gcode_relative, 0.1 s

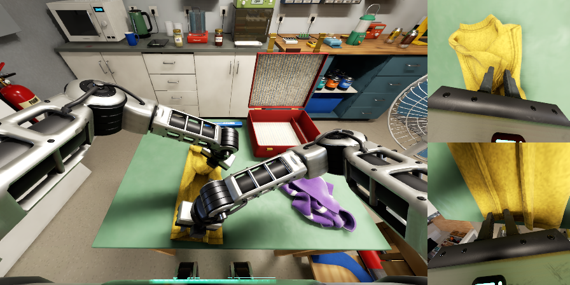R 211 76 28, -10 40 -91, -5 -92 -39, 22. L 438 6 38, 28 21 -94, -45 -83 -32, 22. Base. Head 0 49. Camera 118 0 526, 66 0 -75, 0 -100 0

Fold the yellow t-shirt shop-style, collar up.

T1 G91 G1 X1.0 Y-6.5 Z7.8 A-2.2 B0.1 C-0.9 S22.5
T2 G91 G1 X-1.0 Y-0.9 Z9.2 A-1.5 B1.5 C1.4 S22.2
